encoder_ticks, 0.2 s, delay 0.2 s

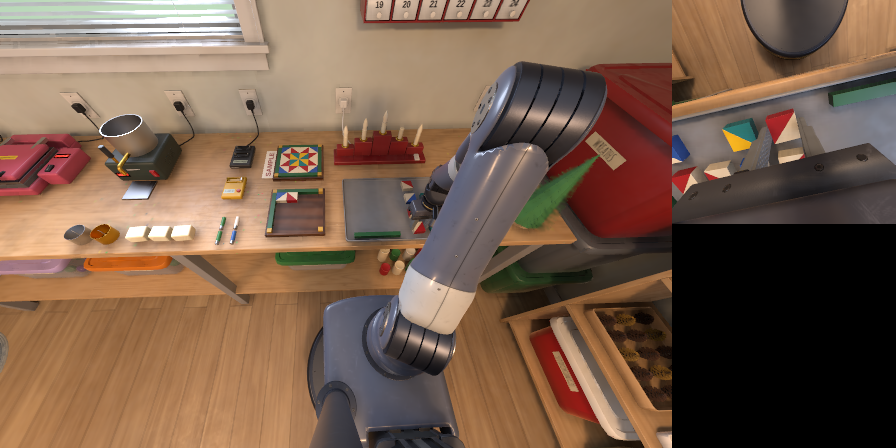R joints 24 38 104 0 38 -27, 414 -159 29, 1 0 -100, -5 100 0, 39. Torso joints 535. Base. Camera 11 150 687, 54 -2 -84, -5 -100 0
2325,2482,3227,2049,2478,1736,39,535,0,0,2048

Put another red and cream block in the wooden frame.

2301,2441,3223,2049,2523,1760,36,535,0,0,2048
